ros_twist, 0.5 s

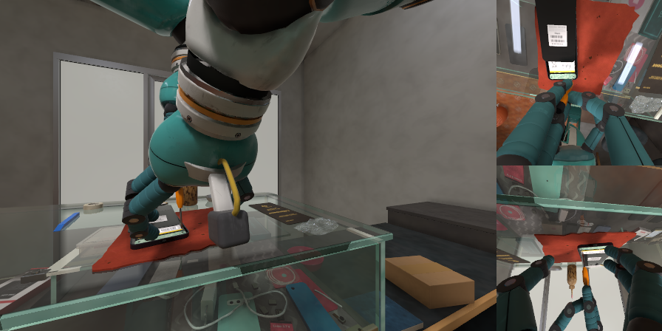R 419 -49 47, 72 8 -69, -11 99 0, 75, tips 0 -47 146, 12 45 147, -12 45 147. L 471 -51 105, 0 0 -100, 12 -99 0, 0, tips 0 -8 135, 12 -19 156, -12 -18 157. Base. Head -22 0. Camera 191 -34 113, 92 -38 0, -38 -92 0

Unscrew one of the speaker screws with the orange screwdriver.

right_twist: {linear: {x: 0.000, y: 0.000, z: 0.000}, angular: {x: 0.00, y: 0.00, z: 0.00}}
right_gripper: {position: 0.075}
right_thumb: {thumb_x: 0.000, thumb_y: 0.000, thumb_z: 0.000}
right_index: {index_x: 0.000, index_y: 0.000, index_z: 0.000}
right_middle: {middle_x: 0.000, middle_y: 0.000, middle_z: 0.000}
left_twist: {linear: {x: -0.025, y: 0.008, z: 0.002}, angular: {x: -0.01, y: 0.01, z: -2.16}}
left_gripper: {position: 0.000}
left_thumb: {thumb_x: 0.000, thumb_y: 0.000, thumb_z: 0.000}
left_index: {index_x: 0.000, index_y: 0.000, index_z: 0.000}
left_middle: {middle_x: 0.000, middle_y: 0.000, middle_z: 0.000}
cmd_vel: {linear: {x: 0.000, y: 0.000}, angular: {z: 0.000}}
head: {pan: 0.00, tilt: 0.00}
